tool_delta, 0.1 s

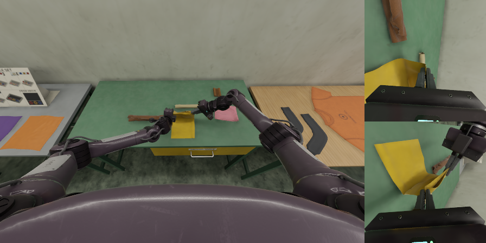R 74 643 501, -74 65 19, -63 -76 15, 2. L -69 644 503, 15 51 85, 9 -86 50, 3. Base. Head 0 56. Camera 1642, 0 83 55, 100 0 0

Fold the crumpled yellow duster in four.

R507491502501501501498 L497490496503501499499 B500500500
